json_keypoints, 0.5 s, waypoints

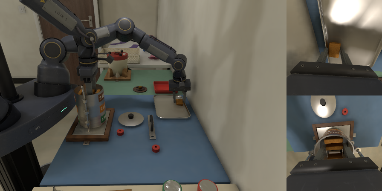R 289 119 167, 0 0 -100, 34 -94 0, 56. L 621 445 25, 8 13 -99, -98 -18 -10, 43. Base. Camera 704 -469 502, -27 85 -45, 95 31 1
{"right": {"points": [289.6, 119.4, 287.0, 276.1, 154.3, 166.9, 302.0, 83.4, 167.1]}, "left": {"points": [611.7, 429.9, 143.4, 590.9, 439.2, 21.5, 652.0, 450.7, 28.0]}, "base": [0.0, 0.0, 0.000]}

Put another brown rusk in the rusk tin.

{"right": {"points": [288.5, 119.2, 287.2, 275.2, 156.7, 167.1, 303.0, 81.1, 167.4]}, "left": {"points": [611.7, 429.9, 143.7, 593.1, 439.4, 22.0, 650.2, 450.5, 28.2]}, "base": [0.0, -0.1, 0.000]}
